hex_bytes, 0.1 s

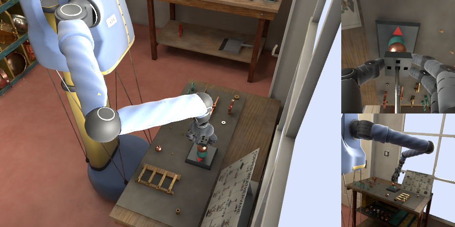R 123 1252 1031, 7 96 26, -93 -3 38, 49, tips 0 -37 176, 15 34 178, -15 34 178. Base. Camera 1413, -2 72 70, 100 3 0

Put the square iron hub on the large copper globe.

80A803828800800800C72800800800800800800800800800800800800
